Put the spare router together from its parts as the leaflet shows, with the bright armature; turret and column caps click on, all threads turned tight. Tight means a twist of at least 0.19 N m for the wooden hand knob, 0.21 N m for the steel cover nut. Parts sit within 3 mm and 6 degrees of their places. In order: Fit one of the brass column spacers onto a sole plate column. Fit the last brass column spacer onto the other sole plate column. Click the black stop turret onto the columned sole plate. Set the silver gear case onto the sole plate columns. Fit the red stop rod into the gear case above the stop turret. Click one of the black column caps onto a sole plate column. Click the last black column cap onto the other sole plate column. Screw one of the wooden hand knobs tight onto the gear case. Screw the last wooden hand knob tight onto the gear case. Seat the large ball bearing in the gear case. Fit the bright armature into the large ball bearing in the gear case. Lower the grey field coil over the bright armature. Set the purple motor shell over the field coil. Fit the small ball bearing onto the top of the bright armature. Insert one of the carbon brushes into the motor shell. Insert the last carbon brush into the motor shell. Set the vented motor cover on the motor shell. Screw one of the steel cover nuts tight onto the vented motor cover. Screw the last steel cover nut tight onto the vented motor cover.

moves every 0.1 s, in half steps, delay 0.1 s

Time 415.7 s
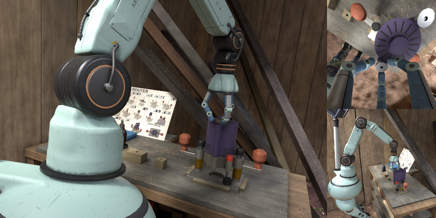C510 R549541455501600500597499476033t500475646i521512646m478513646e491429411

R500500500500388500500
R500500500500388500500
R500500500498390499500
R500500500497388501500
R500500500497388501500
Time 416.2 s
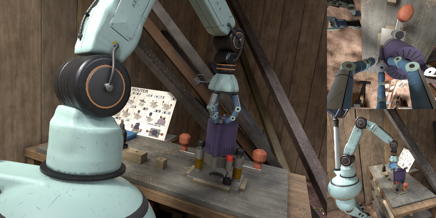C510 R549541455501600500569500572034t500475646i521512646m478513646e492429411

R500500500500390500500
R500500500500390500500
R500500500498388499500
R500500500498388499500
R499500502498388499500
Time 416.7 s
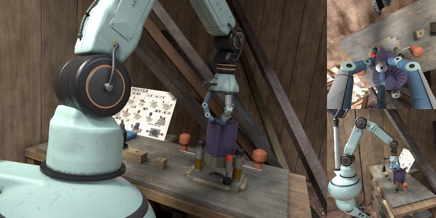C510 R549541455501600500463501593034t500475646i521512646m478513646e492429411

R500500500498388499500
R500500500500390500500
R500500500499388502500
R500500500498388499500
R500500500498390499500
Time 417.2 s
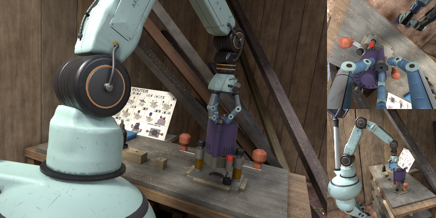C510 R549541455500600500403500524034t500475646i521512646m478513646e492429412

R500500500498396499500
R500500500500434500500
hold
hold
R500500500500500500500t500506500i495497500m504498501
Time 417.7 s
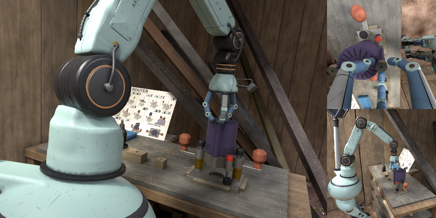C510 R549541455500600500410500455034t500475646i521512646m478513646e492429411

Rt500505500i497499500m503498500
Rt500505499i493496498m506496498
Rt500509496i488493494m512493494
Rt500514493i482490490m517490491
hold
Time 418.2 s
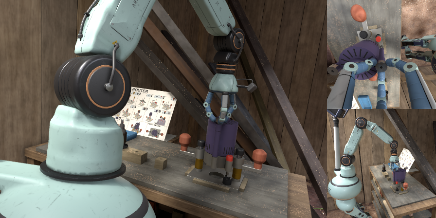C510 R549541455500600500411500455022t500480646i516509646m484509645e492429412

R500498500500508500500t500508497i489494495m509495496
R500498500500546500500
R500498500500588500500
R500500500500608500500t500509496
R500500500502610501500t500510495i487493493m511494494
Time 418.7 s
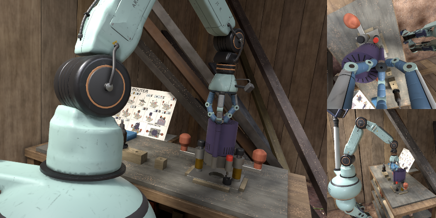C510 R549541455500600500401500488022t500480646i516509646m484509645e492430412

R498498499502610501500t500512495i485492492m513493493
R498498499500612500500t500513494i484491491m514491492
R498500499500614500500
R500498500501612498500
R500498500502610501500
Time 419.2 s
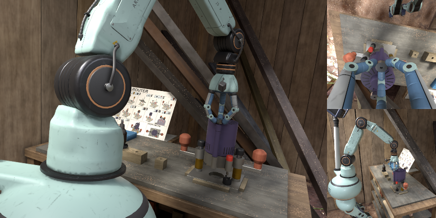C510 R549541455500600499448501585021t500480646i516509645m484509645e492430412

R498500499502610501500
R498498499502612501500
R498498499500612500500
R500498500500612500500
R500498500502610501500
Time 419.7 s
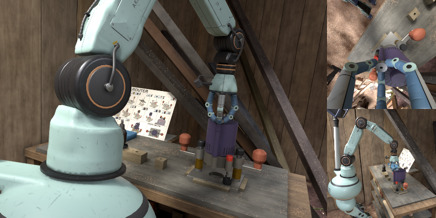C510 R549541455500600499547500588021t500481646i516509645m484509645e492430412

R498498499503612499500
R498498499501612498500
R498498499500612500500
R498498499502612501500
R500498500502614501500
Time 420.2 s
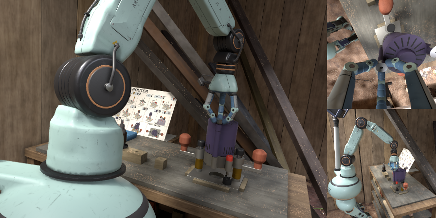C510 R549541455500600499600500504021t500481646i516509646m484509645e492430412

R498498499502612501500
R498498499501612498500
R498498499501612498500
R500498500502612501500
R500498500502610501500
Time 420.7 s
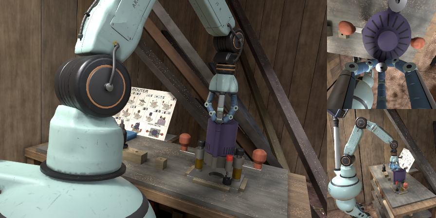C510 R549541455501600500562499421021t500481646i516509646m484509645e492429412

R498498499500612500500
R498498499500612500500t500509496i487493493m511493494
R500498500501612498500t500503499i495498498m504498498
R500498500501604498500t500499500i501501500m499501500
R498500499502564501500t500497500i503502500m497502500
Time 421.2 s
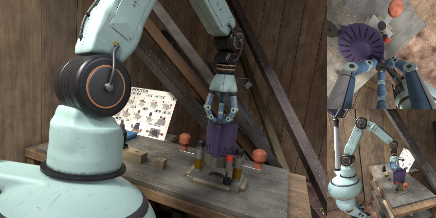C510 R549541455501600500454500411023t500480646i517509646m484510645e492429412

R500500500502524501500
R500500500500504500500
Rt500499500i502501500m498500500
R500500500500492500500t500498500i502502500m498501501
R500500500498454499500m498501501
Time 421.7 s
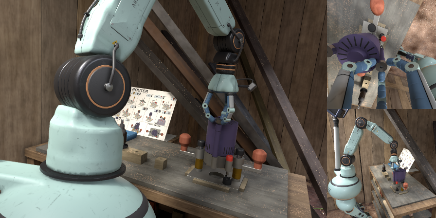C510 R549541455500600500438500421029t500477646i520511646m481511645e492429411

R500500500498412499500i501501501m498501501
R500500500500392500500i501501501
R500500500499388502500t500499501
R500500500498388499500
R500500500498388499500
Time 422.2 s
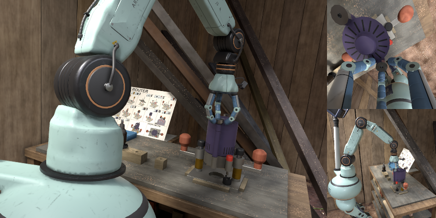C510 R549541455500600500508500400033t500475646i522513647m479512646e492430412

R500500500500388500500
R500500500499388502500
R501500498498388499500
R500500500498388499500
R500500500500388500500
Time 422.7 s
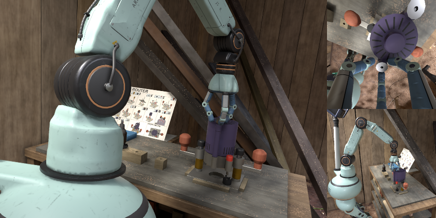C510 R549541455501600500594499467034t500474647i522513647m479512646e491429412

R500500500499388502500
R500500500498390499500
R500500500498390499500
R500500500498388499500
R500500500497386501500
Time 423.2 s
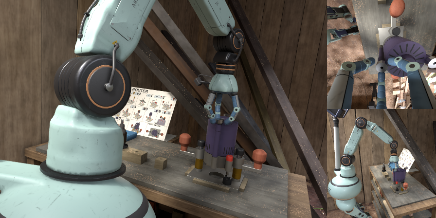C510 R549541455501600500583500556034t500474647i522513647m479512646e491429411

R500500500499388502500
R500500500500390500500
R500500500498390499500
R500500500498388499500
R500500500498388499500
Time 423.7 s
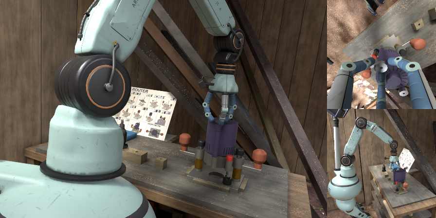C510 R549541455500600500493500600034t500474647i522513647m479512646e492429412

R500500500500388500500
R500500500499390502500
R500500500498388499500
R500500500498388499500
R500500500498388499500
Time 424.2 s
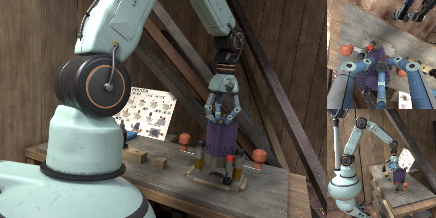C510 R549541455500600500410500544034t500474647i522513647m479512646e492429412

R500500500500388500500
R500500500500396500500
R501500498498434499500
hold
R500500500500496500500
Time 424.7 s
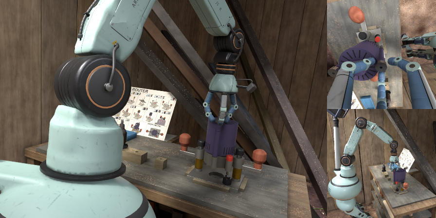C510 R549541454501600500410500457034t500474647i522513647m479512646e492429412

Rt500507500i495497500m504497501
Rt500503499i498499499m501499500
Rt500507498i491495497m508495497
Rt500506500i496497500m505497500
Rt500499501m499501501
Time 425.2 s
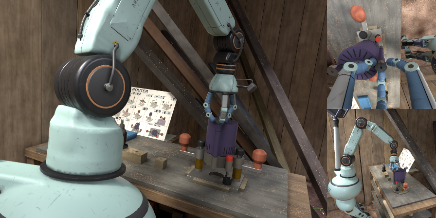C510 R549541455501600500410500455026t500479646i518511646m482510646e492429412

Rt500503498i498498499m504498498
Rt500509495i490494494m512493493
Rt500513494i486492492m516491491
R500500500500508500500t500510496i490494494m512493494
R500498500500546500500t500509496
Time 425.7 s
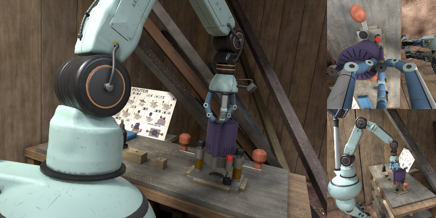C510 R549541455501600500410500456021t500480646i515509645m483510646e492429412

R500498500502588501500
R500500500502608501500
R500498500500610500500t500511495i487494493m513491493
R500498500500610500500t500512494i486493492m515490491
R501500498502612501500t500513493i484491491m516489490
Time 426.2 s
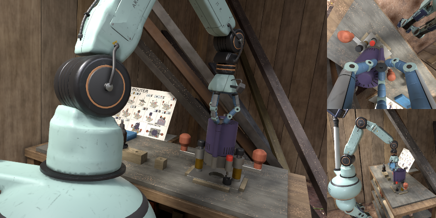C510 R549541455500600499407501538021t500481646i515509645m483510646e492430412

R501498498503612499500t500513494
R500498500500612500500
R498498499500612500500
R499498497502612501500
R499498497502614501500
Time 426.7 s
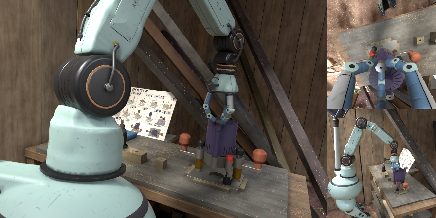C510 R549542455500600499476501597021t500481645i515509645m483510646e492430412

R500498500500612500500
R500498500500610500500
R498498499502612501500
R499498497503612499500
R499498497501612498500
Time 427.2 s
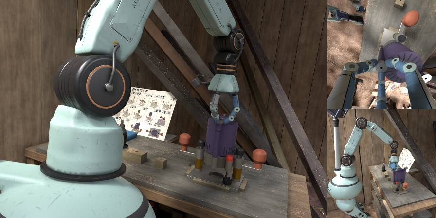C510 R549542455500600500579500562021t500481645i515509645m483510646e492430412

R498498499500612500500
R498498499502610501500
R498498499502612501500
R498498499502612501500
R498498499500612500500
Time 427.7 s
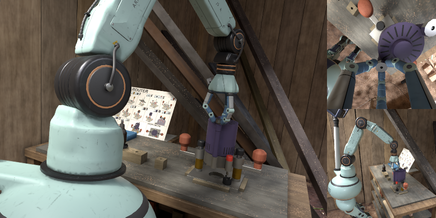C510 R549542455500600500596500473021t500481645i516509645m484510645e492430412

R498498499500612500500
R498498499501612498500
R498498499501612498500
R498498499502610501500
R500498500502610501500t500509496i487493493m512491494
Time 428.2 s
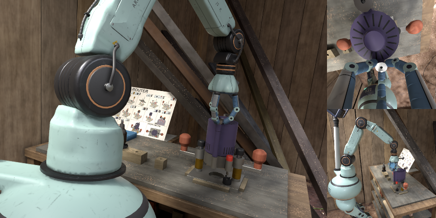C510 R549542455501600500525499403021t500481646i516509645m484510645e492430412

R500498500500612500500t500503499i495498498m504497498
R500498500500606500500t500499500i501501500m499501500
R500498500500564500500t500497500i503502500m498502500
R500498500500522500500m498501500
Ri502501500
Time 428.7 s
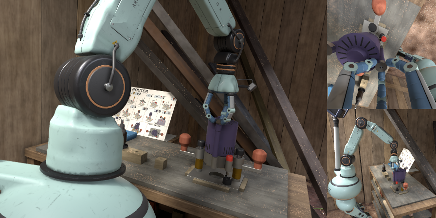C510 R549541455500600500440500420025t500478646i517510646m482511646e492430412

Rt500499500i502501500
R500500500500492500500t500498500i502501500m498501500
R500500500500454500500i502501501
R500500500500412500500i502501501m498501501
R500500500498394499500t500499501m498501501
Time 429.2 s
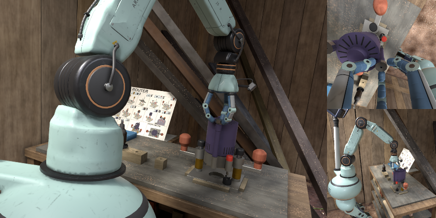C510 R549541455500600500458500409032t500476646i521512646m480512646e492430412

R500500500498390499500
R500500500500388500500m499500500
R500500500500386500500
R500500500500388500500
R500500500498390499500
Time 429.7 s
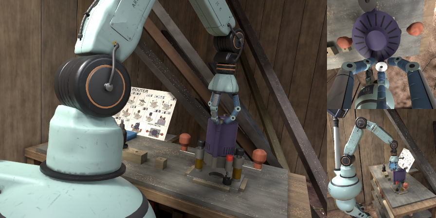C510 R549541455501600500548500412034t500475647i521512646m478513647e492429411

R500500500498390499500
R500500500497388501500
R500500500497388501500
R500500500500388500500
R500500500500388500500
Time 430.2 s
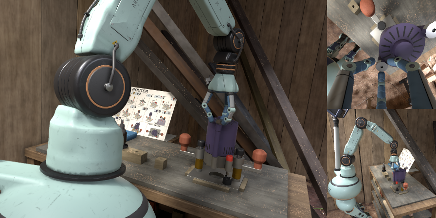C510 R549541455501600499600499498034t500475647i521512646m478513647e492430412

R500500500498388499500
R500500500497390501500
R500500500497388501500
R500500500500388500500
R500500500500390500500
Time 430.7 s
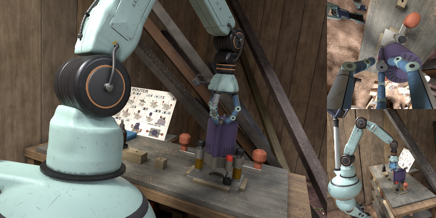C510 R549541455500600500544500590034t500475647i521512646m478513647e492429411

R500500500498388499500
R500500500498388499500
R500500500498388499500
R500500500497388501500
R500500500497388501500
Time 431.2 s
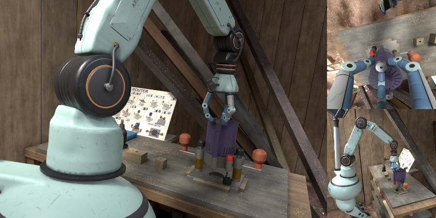C510 R549541455501600500444501583034t500475647i521512646m478513647e492430412

R500500500500388500500
R500500500500388500500
R500500500498388499500
R500500500498390499500
R500500500500396500500
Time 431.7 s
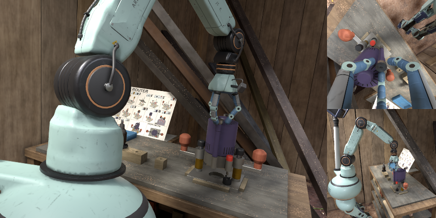C510 R549541455500600500400501504034t500475647i521512646m478513647e492430412

R500500500500436500500
R500500500500476500500
hold
Rt500507500i495497500m505497500
Rt500504499i498499499m503498499
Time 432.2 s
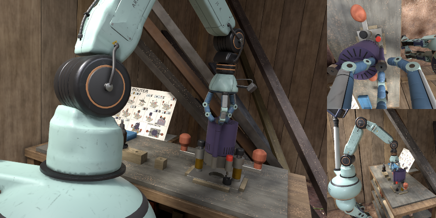C510 R549541455500600500411500455034t500475647i521512646m478513647e492429412

Rt500511495i487493494m513492494
Rt500503500i496498500m504498500
Rt500501500i500500501m500500501
Rt500510496i489493495m511494495
Rt500520489i477486485m523487485
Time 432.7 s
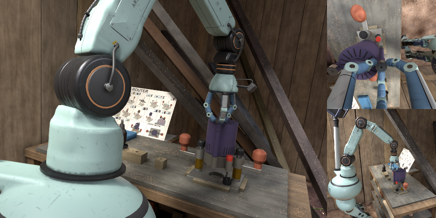C510 R549541455500600500410500455024t500480647i517510646m483510646e492429411

Rt500524486i472483479m528484479
R500500500500508500500i474484481m526484481
R500498500500544500500
R500498500500580500500
R498498499500598500500
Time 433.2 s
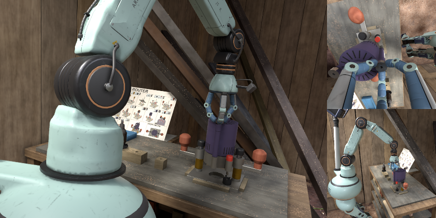C510 R549541455500600500405500468020t500482645i515510645m485510645e492430412

R498498499502602501500
R500498500502602501500
R500498500500604500500
R498498499500604500500
R498498499502602501500
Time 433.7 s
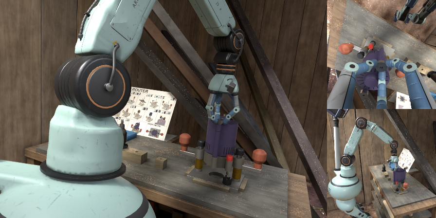C510 R549541455500600499418501558020t500482645i515510645m485510645e492430412

R499498497502602501500i475483481m524482481
R498498499500604500500
R498498499500604500500
R498498499500602500500
R498498499503604499500
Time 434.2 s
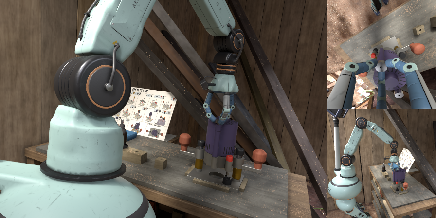C510 R549542455500600499500501600020t500482645i515509645m485509645e492430412

R498498499503604499500
R498498499502604501500
R498498499500602500500
R498498499500602500500
R498498499502604501500
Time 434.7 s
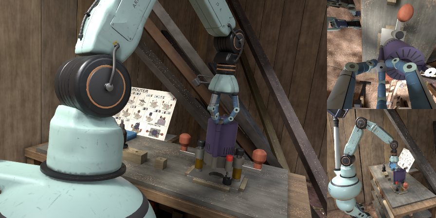C510 R549542455500600500582500557020t500482645i515509645m485510645e492430412

R498498499502604501500
R498498499501602498500t500522488m523480482
R497498501501586498500
R497498501502574501500
R497498501502568501500
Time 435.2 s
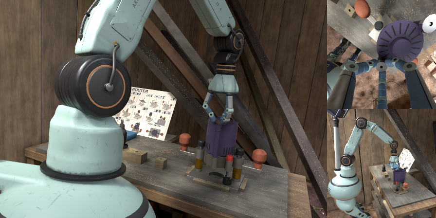C510 R549542455500600500593500464020t500482645i517508645m487511644e492430412

R497498501500560500500i472486481m520478483
R499498502500538500500
R499498502i470488480m518477483
hold
hold
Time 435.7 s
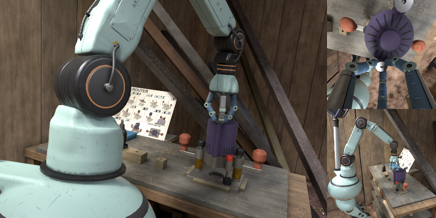C510 R549542454500600500575500434020t500482645i518507645m488511644e492430412

R499498502501528498500i470488480m518476482
R499498502501552498500
R499498502500540500500i470489480m517475482
hold
hold
